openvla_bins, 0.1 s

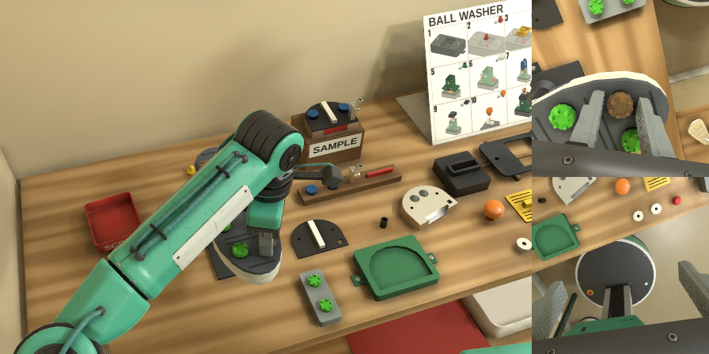R 466 -125 864, 0 69 72, 99 -9 9, 110. L 4 98 907, 0 69 72, -15 71 -68, 32. Base. Camera 934, 0 -69 -72

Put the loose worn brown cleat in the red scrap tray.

128 128 128 128 128 128 255 128 128 128 128 156 156 75 128 128 128
